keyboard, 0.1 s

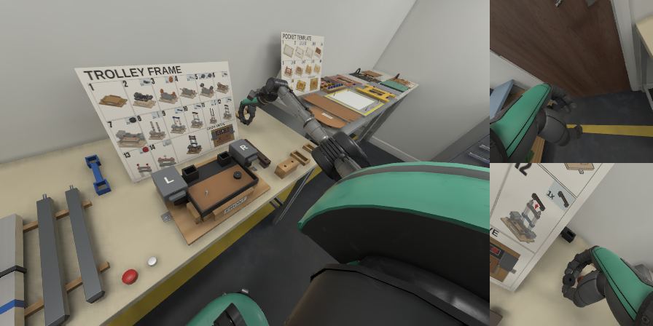R 66 386 674, 0 100 0, -66 0 75, 17, tips 15 31 124, 24 63 125, 7 64 124, -10 43 56, -22 42 51. L -565 270 -199, 0 100 0, 92 0 -38, 31, tips 15 -24 125, 24 -70 125, 6 -70 125, -10 -40 66, -21 -39 60. Base. Head -42 34. Camera 1199, 11 69 71, 99 -16 0

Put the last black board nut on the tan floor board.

R> x15 L> x1
